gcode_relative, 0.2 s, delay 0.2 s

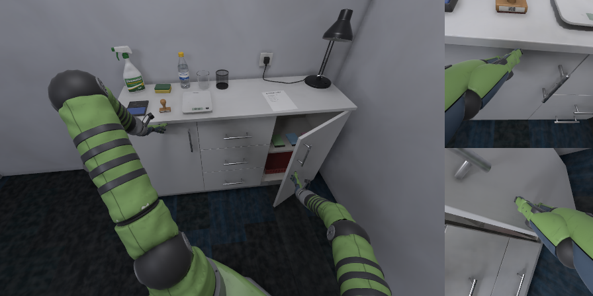R 776 207 495, 3 96 -27, 84 -17 -51, 32, tips 63 122 85, 27 162 112, 4 174 118. L 431 712 750, 33 -50 -80, -53 -80 29, 31, tips 62 -122 85, 27 -163 112, 4 -173 120. Camera 37 53 1446, 55 43 -71, 62 -79 0

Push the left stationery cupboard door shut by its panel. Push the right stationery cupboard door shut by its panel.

T1 G91 G1 X-7.0 Y-10.5 Z1.6 A-0.7 B0.9 C-0.5 S31.3
T2 G91 G1 X-3.1 Y-20.6 Z-4.2 A-1.0 B1.2 C0.5 S31.3
